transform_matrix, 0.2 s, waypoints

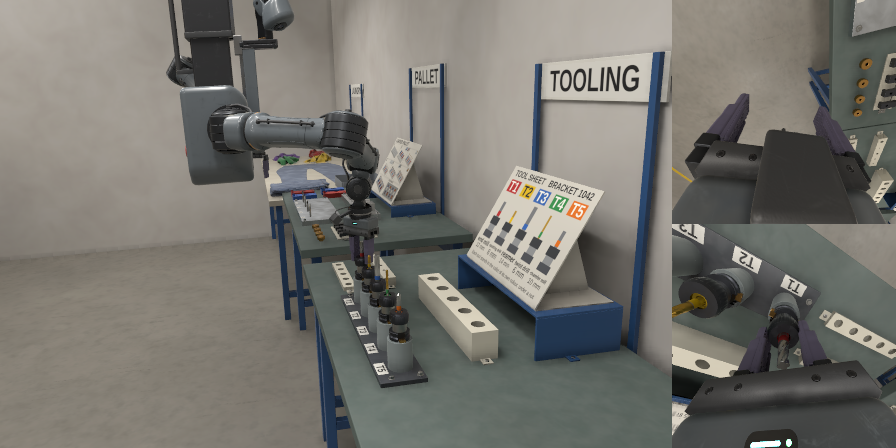R 374 -217 964, 0 0 -100, -59 81 0, 40. L 99 581 1109, 0 0 -100, 91 -41 0, 94. Base. Camera 69 -1670 1446, 15 96 -25, 98 -17 -5
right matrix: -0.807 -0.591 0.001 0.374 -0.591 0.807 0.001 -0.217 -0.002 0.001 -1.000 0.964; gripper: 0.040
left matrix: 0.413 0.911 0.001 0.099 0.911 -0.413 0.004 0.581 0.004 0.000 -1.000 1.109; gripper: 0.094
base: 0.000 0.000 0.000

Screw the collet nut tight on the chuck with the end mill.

right matrix: -0.984 -0.181 0.001 0.375 -0.181 0.984 0.000 -0.218 -0.001 0.000 -1.000 0.964; gripper: 0.031
left matrix: 0.413 0.911 0.002 0.100 0.911 -0.413 0.003 0.581 0.004 0.000 -1.000 1.108
